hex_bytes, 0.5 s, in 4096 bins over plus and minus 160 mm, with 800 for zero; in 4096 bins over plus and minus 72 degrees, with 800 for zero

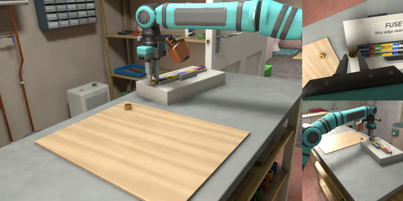R -9 283 1013, 0 100 0, 69 0 72, 29. Base. Camera 377, -2 35 94, 100 6 0

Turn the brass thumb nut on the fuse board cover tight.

8027FB86E7FD7FD835E0D800800800
